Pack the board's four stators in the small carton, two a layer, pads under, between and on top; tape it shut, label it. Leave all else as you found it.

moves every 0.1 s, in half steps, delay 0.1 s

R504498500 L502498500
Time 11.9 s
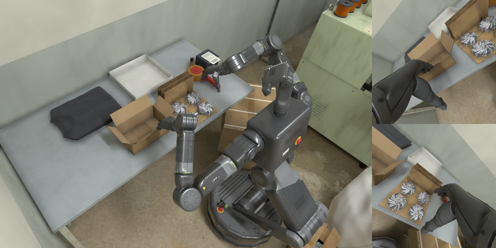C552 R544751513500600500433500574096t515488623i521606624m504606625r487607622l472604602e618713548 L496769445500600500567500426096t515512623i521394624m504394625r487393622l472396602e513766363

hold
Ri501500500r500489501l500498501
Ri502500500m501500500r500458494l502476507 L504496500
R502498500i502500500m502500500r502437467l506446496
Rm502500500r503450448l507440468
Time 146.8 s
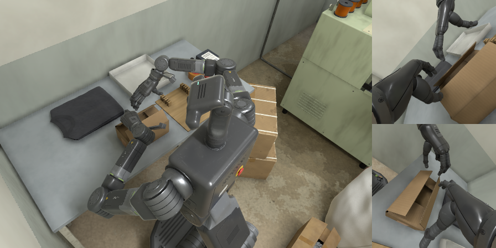C552 R464767492500600500425500434096t515468611i522625613m505627612r487619611l470620590e556717499 L445767456468588535538545419055t515488625i524418626m506418625r490460566l478461560e434757352

Rt499518511i502484510m502481513r502422465l508423495
Rt499514507i501488507m501485509r502452455l507436462
Ri500492504r502485471l505470459
Rr501497490
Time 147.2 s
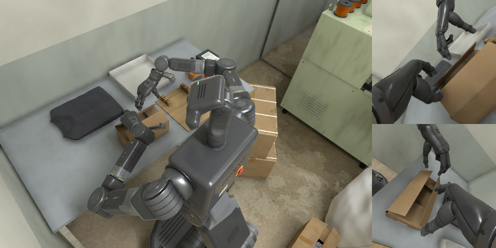C552 R464768492500600500425500434096t516487623i524608623m506608625r489541572l479539569e556717499 L445767456468588535538545419055t515488625i524418626m506418625r490460566l478461560e434757352

Rt499501500l501499494
Rt499500500r500500498
Rr500500498l500500498
Rr500500498l500500498
Rr500500498l500500498
Rr500500498
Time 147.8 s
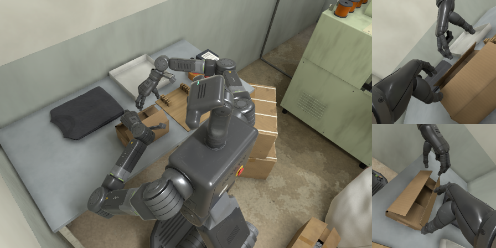C552 R464768492500600500425500434096t515488623i524606624m506607625r490540567l479538560e556717499 L445767456468588535538545419055t515488625i524418626m506418625r490460566l478461560e434757352

hold
Rl500501499
R504498500500502500500t500509501i500492501m500496500 L500498498500500496500
R512498510500512500500t500515501i500486501m500490500 L496496502500498488500
R522498524500524500500t500516501i500485501m500488500 L492494504500496478500
R532500534500534500500t500514500i500487500m500488500 L490494508498494468500
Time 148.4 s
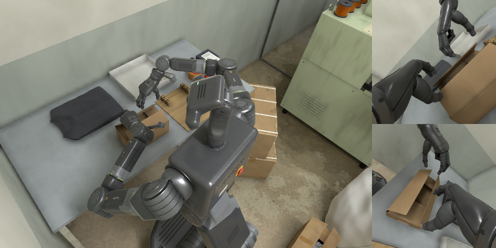C552 R466768494500600500420500440078t515501624i523592625m506597625r490540566l479539560e560716499 L445767457475591534542542419055t515488625i524418626m506418625r490460566l478461560e434757352

R538500540500540500500t500513500i500488500m500488500 L490494508498494462500
R540500540502542500500t500506500i500495500m500488500 L488494508498494460500
R540500540502540500500t500505500i500495500m500489500 L486494508498494460500
R538500540500540500500t500504500i500498500m500499500 L484496508498492460500
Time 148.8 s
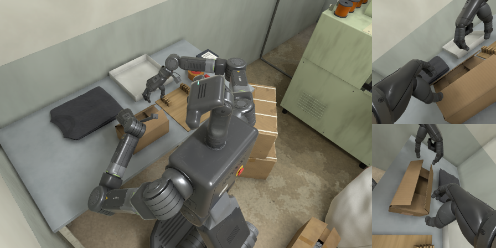C552 R474768503500600500407500464055t515512624i523582625m506582625r490540566l479539560e571715499 L443767459499595532555527421055t515488625i524418626m506418625r490460566l478461560e434756353

R538500542500540500500t500499500i500499500m500501500 L486496508498492460500
R540500542500542500500t500501500i500499500m500498500 L488496508498494460500
R540500540500542500500t500506500i500496500m500494500r500501498l500500499e544482494 L488496508498494464500
R540500540500542500500t500501500i500499500m500497500r500501500l500499500 L490498506500494470500e496494506
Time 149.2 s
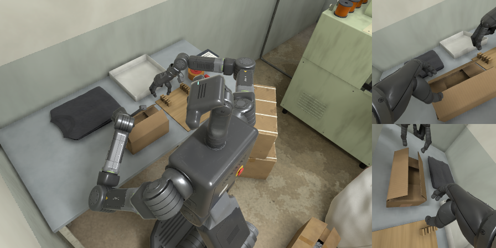C552 R482769512500600500400500492050t515515624i523579625m506580625r490540566l479539559e580713498 L442766461523592531563510423055t515488625i524418626m506418625r490460566l478461560e434756355

R538498540500540500500 L492498502500496478500e496496502
R538498542500540500500r500500501
R538500540500540500500
R540500540502542500500l500501500
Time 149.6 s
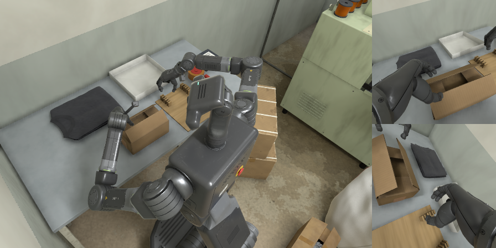C552 R489769521500600500402500520050t515514624i523579625m506580625r490541566l478538560e587710496 L441766462531590531566504425055t515488625i524418626m506418625r490460566l478461560e434755355

R540500540502542500500
R538498542500542500500
R538500542500542500500
R538500540500540500500
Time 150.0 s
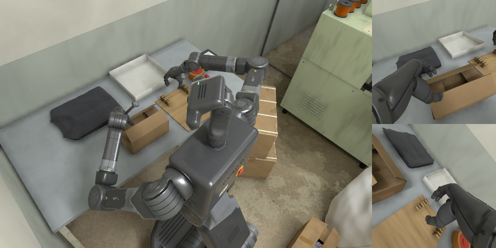C552 R497770530499600500412499547050t515514624i523579625m506580625r490541566l478539560e592709494 L441766462531590531565504424055t515488625i524418626m506418625r490460566l478461560e434755355

R540500540500540500500
R540500542500542500500 L500498498
R540502542500542502500
R538502540500540504500
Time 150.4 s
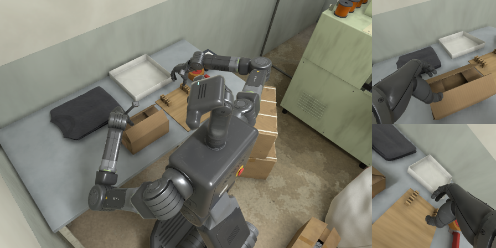C552 R504770538499600500428499570050t515514624i523579625m506580625r490541566l478539560e595709493 L441766462531590531565504425055t515488625i524418626m506418625r490460566l478461560e434755355

R540502540500542504500
R540504540502540504500
R540506540502540506500
R540506540502540508500
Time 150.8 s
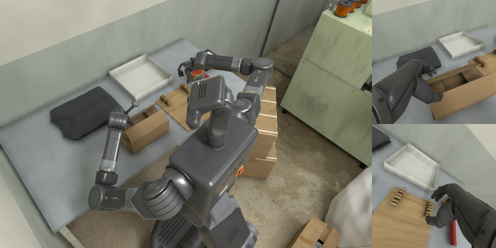C552 R512772547495600501451497587050t515514624i523579625m506580625r490541566l478539560e597709492 L441766462531590531565504424055t515488625i524418626m506418625r490460566l478461560e434755355

R540506540500540508500
R540506540500540508500
R538506540502540508500
R538506538502540510500
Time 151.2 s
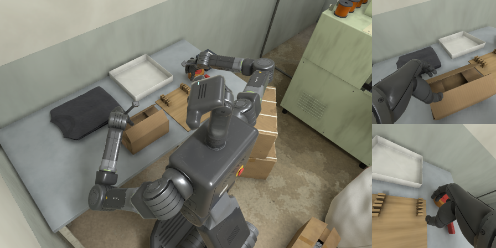C552 R520774556490599503477495597050t515514624i523579625m506580625r490541566l478539560e598709492 L441766462531590531565504424055t515488625i524418626m506418625r490460566l478461560e434755355

R538506538502540510500
R540506538500540508500
R540506540500540508500
R540506540502542508500e488500506
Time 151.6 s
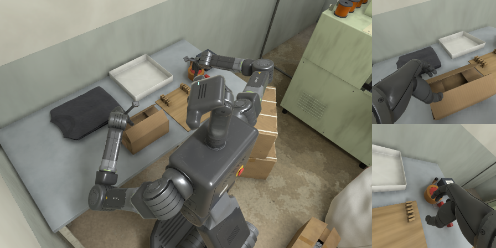C552 R528775564485599507505494600050t515514624i523579625m506580625r490541566l478539560e597710492 L441766462531590531565504425055t515488625i524418626m506418625r490460566l478461560e434755355

R538506538502540508500
R538504538502540508500
R538506538500540508500
R538506538502540510500
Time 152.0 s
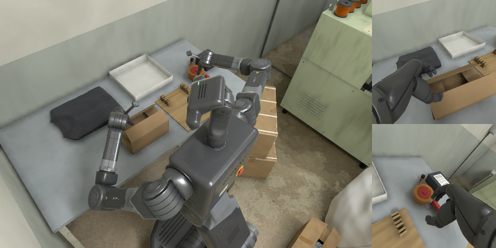C552 R535777573481598512533495594050t515514624i523579625m506580625r490541566l478539560e594711493 L441766462531590531565504425055t515488625i524418626m506418625r490460566l478461560e434756355

R538506538502540510500
R538506538502540508500
R538506540500540508500
R538508538500540508500
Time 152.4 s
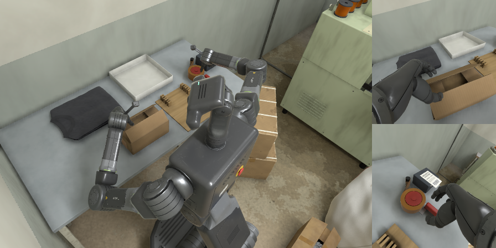C552 R542779582479596518558497582050t515514624i523579625m506580625r490541566l478539560e590714495 L441766462531590531565504425055t515488625i524418626m506418625r490460566l478461560e434755355

R536520536502538508500
R530552528502530506500
R520580520502522504500
R510580508
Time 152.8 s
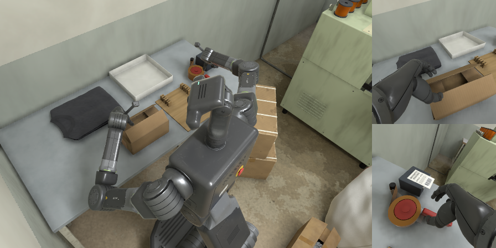C552 R548789588479595523574500567050t515514624i523579625m506580625r490541566l478539560e581719496 L441766462531590531565504425055t515488625i524418626m506418625r490460566l478461560e434756355

R504560500
R502530496
hold
R500496496500500500500
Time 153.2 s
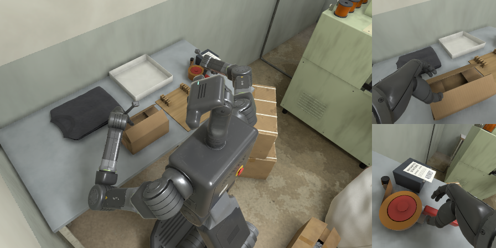C552 R549797589479595523575500566050t515514624i523579625m506580625r490541566l478539560e577724496 L441766462531590531565504424055t515488625i524418626m506418625r490460566l478461560e434756355

hold
hold
R496508496
R494526490500502500500
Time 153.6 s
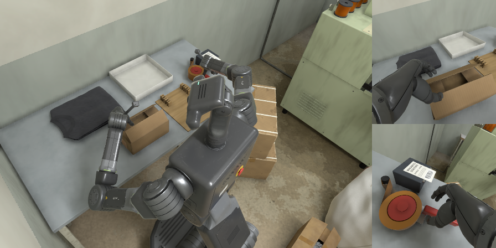C552 R549798589479595523575500566050t515514624i523579625m506580625r490541566l478539560e577724496 L441766462531590531565504425055t515488625i524418626m506418625r490460566l478461560e434756355

R494538490
R496538492e474518498
R500536496e472516498
R500530498
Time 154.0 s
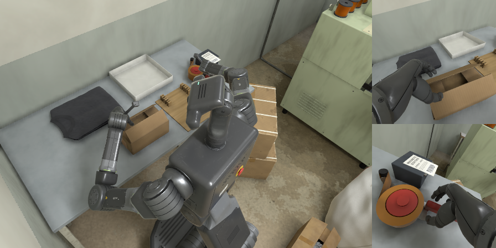C552 R548806588480595523576500565050t515514624i523579625m506580625r490541566l478539560e572728496 L441766462531590531565504425055t515488625i524418626m506418625r490460566l478461560e434755355

R500520496
R500508496
hold
Rt500501500i500499500m500499500
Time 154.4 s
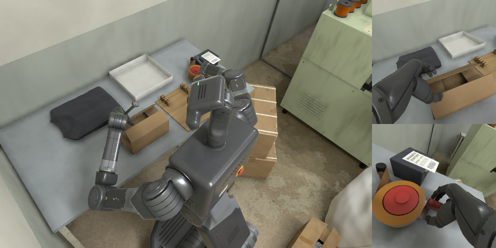C552 R548808588480595523576500565050t515514624i523579625m506580625r490540566l478539560e570729495 L441766462531590531565504424055t515488625i524418626m506418625r490460566l478461560e434755355

Rt500505500i500495500m500495500
hold
Rt500505500i500495500m500495500
Rt500504500i500495500m500495500
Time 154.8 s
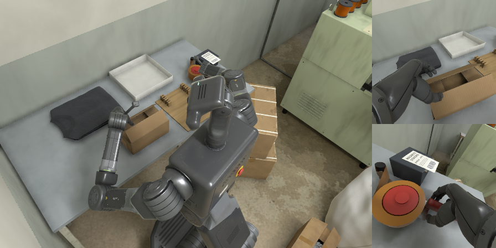C552 R548809588481595523576500565040t515519624i523574625m506575625r490540566l478539560e570729495 L441766462531590531565504424055t515488625i524418626m506418625r490460566l478461560e434755356

Rt500503500i500495500m500495500
Rt500503500i500495500m500495500
Rt500503500i500495500m500495500
Rt500504500i500495500m500495500
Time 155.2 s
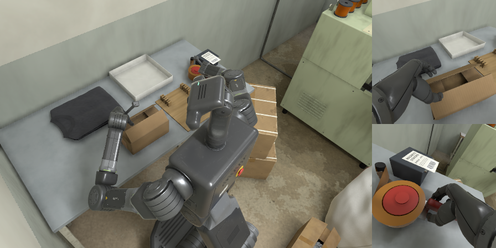C552 R548809588481595523576500565031t515523624i524569625m506569625r490540565l478539560e570729495 L441766462531590531565504424055t515488625i524418626m506418625r490460566l478461560e434755356

Rt500504500i501500500m500500499
Rt500504500i500501500m500501500
Rt500504500m500501500
Rt500504500
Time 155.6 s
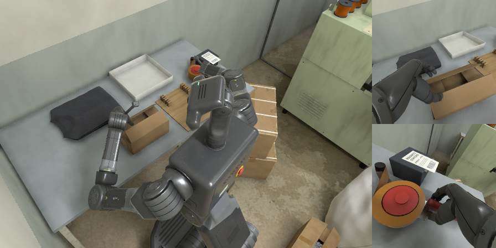C552 R549809588481595523576500565026t515527624i524569626m506569625r490540566l478539560e570729495 L441766462531590531565504424055t515488625i524418626m506418625r490460566l478461560e434755355

Rt500504500
Rt500504500
Rt500503500
Rt500503500
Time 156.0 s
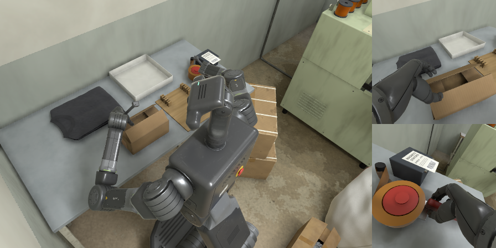C552 R549809588481595523576500565022t515532624i524569626m506569626r490540566l478539560e570729495 L441766462531590531565504425055t515488625i524418626m506418625r490460566l478461560e434755355

Rt500503500
Rt500503500
Rt500505498i500496499m500496499
Rt501515494i499490497m500491497r500500498l501500498
Rt502524490i498486496m500487495r500500497
Rt503526489i498486496m499487495r500500497l501500497
Rr500500497
